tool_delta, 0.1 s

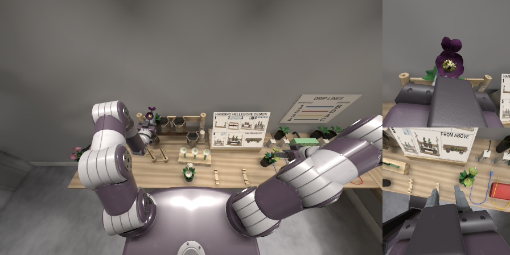R 509 654 331, -16 87 47, 95 0 32, 40. L -231 554 533, 14 -7 99, 99 4 -14, 9. Base. Head 0 52. Camera 1808, 0 79 62, 100 0 0

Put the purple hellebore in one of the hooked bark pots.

R500500500500500500500 L504505552500500500491
